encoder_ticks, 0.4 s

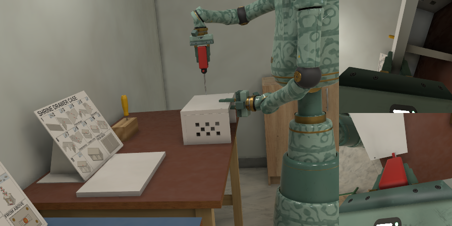R joints 68 50 -69 103 115 -116 2, 444 -261 1124, 1 1 -100, 100 -7 1, 42. L joints 2 5 -62 72 -97 -53 46, 363 -52 939, 94 -35 0, 0 0 -100, 17. Torso joints 508. Base. Camera 298 1729 1297, 17 -96 -21, -98 -15 -11
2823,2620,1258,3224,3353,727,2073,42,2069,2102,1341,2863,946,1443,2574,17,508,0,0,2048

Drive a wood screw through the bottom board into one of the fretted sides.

2808,2616,1254,3213,3337,733,2064,32,2066,2102,1346,2867,956,1454,2558,0,507,0,0,2048
